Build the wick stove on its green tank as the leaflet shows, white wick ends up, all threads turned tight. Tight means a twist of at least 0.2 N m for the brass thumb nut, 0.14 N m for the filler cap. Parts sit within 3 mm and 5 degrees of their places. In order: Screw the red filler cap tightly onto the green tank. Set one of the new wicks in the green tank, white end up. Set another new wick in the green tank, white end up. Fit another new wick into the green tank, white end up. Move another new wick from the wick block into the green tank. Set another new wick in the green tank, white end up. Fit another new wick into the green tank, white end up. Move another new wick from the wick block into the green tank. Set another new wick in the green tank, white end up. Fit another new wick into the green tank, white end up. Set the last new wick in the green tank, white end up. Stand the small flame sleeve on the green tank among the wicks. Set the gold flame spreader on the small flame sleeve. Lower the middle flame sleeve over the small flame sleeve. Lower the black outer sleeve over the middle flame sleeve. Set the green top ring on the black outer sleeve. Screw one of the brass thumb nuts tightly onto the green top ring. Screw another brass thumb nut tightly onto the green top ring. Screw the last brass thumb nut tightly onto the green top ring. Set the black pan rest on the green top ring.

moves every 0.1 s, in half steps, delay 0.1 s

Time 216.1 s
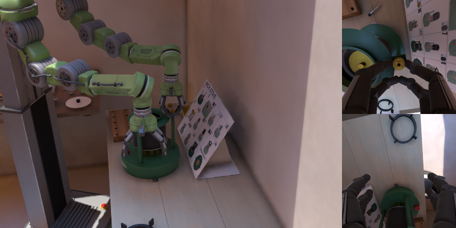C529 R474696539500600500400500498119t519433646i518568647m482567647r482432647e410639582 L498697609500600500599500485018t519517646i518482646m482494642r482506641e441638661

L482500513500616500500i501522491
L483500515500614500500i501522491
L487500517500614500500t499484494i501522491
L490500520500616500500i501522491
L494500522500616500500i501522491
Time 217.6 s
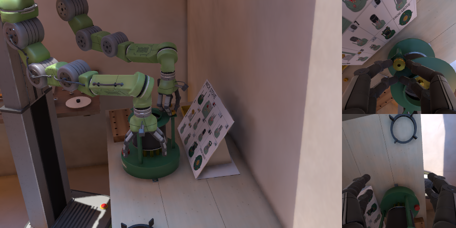C529 R475696539500600500400500498119t519433646i518568647m482567647r482432647e410639582 L495697615500600500457500410025t518520646i518479646m482491642r482509642e436640666

L495492486500386500500i500496500m500487503r500513503
L499494486500386500500i500499500m500490503r500510503
L502498486500384500500m500494502r500506502
L506498488500384500500
L510498490500384500500m500498501r500502501
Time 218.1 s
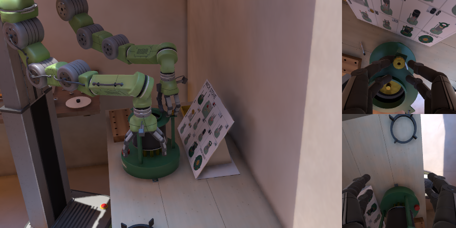C529 R474696539500600500400500498119t519433646i518568647m482567647r482432647e410640582 L495696611500600500556500417034t518525646i518475646m482477646r482523646e437641663

L511498495499384498500
L513498498499384498500
L514498502499386498500
L515496504500386500500
L513498508498384501500
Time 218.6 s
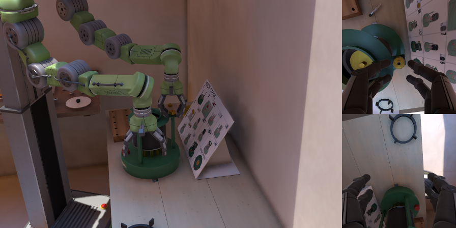C529 R474695539500600500400500498119t519433646i518568647m482567647r482432647e410639582 L499696609500600500600500506034t518525646i518475646m482475647r482525647e441640660

L513498511499384498500
L511498515499384498500
L509496519500384500500
L505498521500386500500
L503498520500386500500
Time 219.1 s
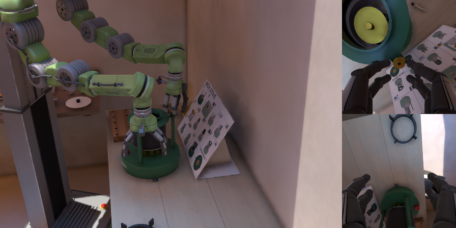C529 R475696539500600500400500498119t519433646i518568647m482567647r482432647e410640582 L503696611500600500545500589034t518525646i518475646m482475647r482525647e443639661

L498500521500384500500
L495498521500384500500
L490500520500386500500
L487502519500386500500
L486504518500384500500
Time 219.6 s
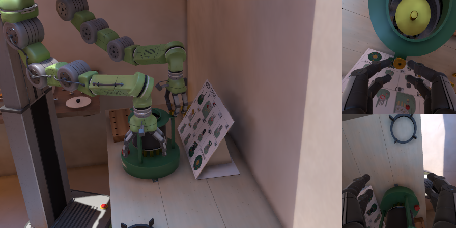C529 R475696539500600500400500498119t519433646i518568647m482567647r482432647e410639582 L503696616500600500446500584034t518525646i518475646m482475647r482525647e443644663

L483504515500384500500t500498500i500502500m500503500r500497500
L481502511500384500500t500492500i500508500m500509500r500491500
L480498507499394498500t500489500i500511500m500511500r500489500
L486498505500432500500t500493500i500510500m500505500r500495500
L494498505500474500500t500501500i500501500m500505500r500495500
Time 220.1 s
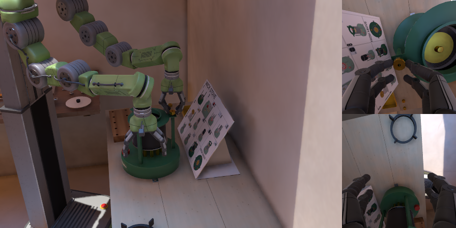C529 R474696539500600500400500498119t519433646i518568647m482567647r482432647e410639582 L499697618500600500400500502021t518518647i518481647m482484647r482516647e440651666

Lt501494497i500508497m500507497r500493497
Lt500487495i500516493m500516493r500484493
Lt500482493i500523490m500520490r500480490
Lt500483493
L498496507t500483493i500523490
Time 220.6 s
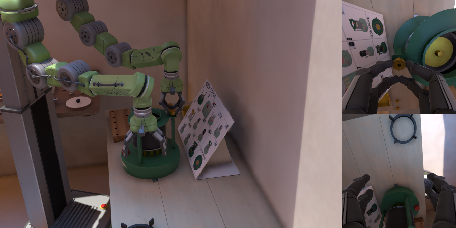C529 R475696539500600500400500498119t519433646i518568647m482567647r482432647e410639582 L499697618500600500400500497019t518517646i518483646m482494643r482506643e440651666

hold
L498496507
hold
hold
L505496506500544500500
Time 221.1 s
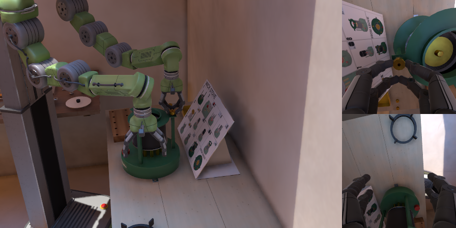C529 R475696539500600500400500498119t519433646i518568647m482567647r482432647e410639582 L499697618500600500400500497018t518517646i518483646m482494643r482506643e440651666

L512496503500592500500
L514496499500614500500
L513496498499616498500
L511496495499616498500
L509496491500616500500
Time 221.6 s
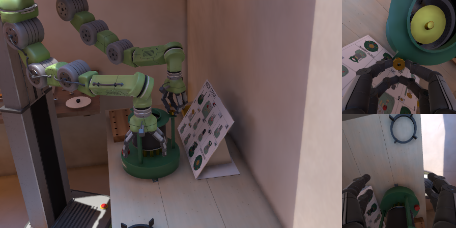C529 R475696539500600500400500498119t519433646i518568647m482567647r482432647e410640582 L502697617500600500430500571018t518517646i518482646m482494643r482506643e442647665

L505496489500618500500
L502496489500618500500
L498496487500616500500
L493496488500616500500
L490496490497618500500
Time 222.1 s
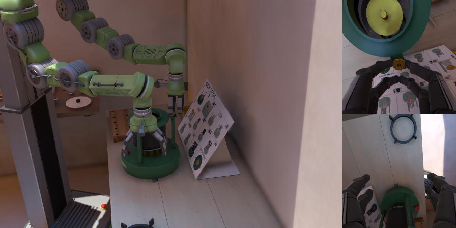C529 R475696539500600500400500498119t519433646i518568647m482567647r482432647e410640582 L503697613500600501526499597018t518517646i518482646m482494643r482506643e443641662

L489496491497616500500
L484496495500614500500
L482496496502616499500
L480496500500616500500
L478496504500616500500
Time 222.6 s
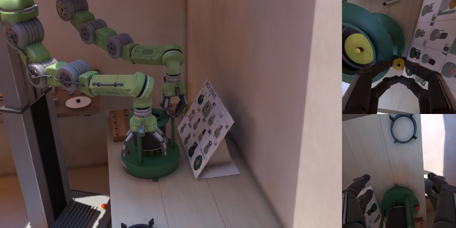C529 R475696539500600500400500498119t519433646i518568647m482567647r482432647e410640582 L500697609500600500597500526018t518517646i518482646m482494643r482506643e442639661

L479496508500616500500
L480496510500616500500
L481496514500616500500
L483498517500616500500
L485498521500616500500
